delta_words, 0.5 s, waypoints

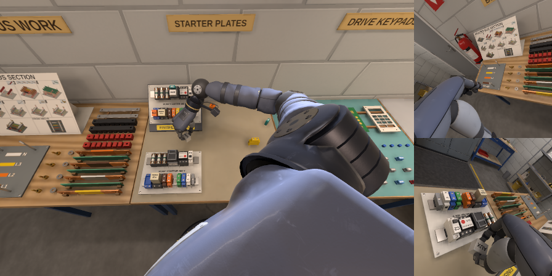R -91 613 402, -1 100 0, -76 0 -66, 9, tips 15 30 124, 16 63 126, 7 45 63, -10 43 56, -22 41 51. L -567 297 1, 0 100 0, 70 0 -72, 96, tips 15 12 123, 21 -106 124, 4 -106 125, -13 -107 122, -28 -104 102. Base. Head -44 57. Camera 727, 0 84 54, 100 0 0

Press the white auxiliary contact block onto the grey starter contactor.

R left 35 up 7 near 46 ccw 29 close 9t502518495i502482494m500500500r500499500l500500500 L right 0 B500500500
